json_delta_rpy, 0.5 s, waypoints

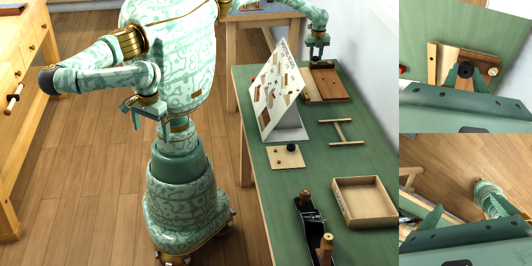R 329 -380 298, -1 0 -100, -99 -15 1, 110. L 238 742 83, 0 0 -100, 70 71 0, 32. Base. Camera 1286 -1091 1157, -58 56 -59, 72 70 -4

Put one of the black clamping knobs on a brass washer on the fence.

{"right": {"position": {"x": 0.2, "y": -0.2, "z": -0.1}}, "left": {"position": {"x": -0.6, "y": -0.6, "z": -7.0}, "grip": 0.20}, "base": {"forward": -0.1, "left": -0.1, "turn_left": 0.0}}
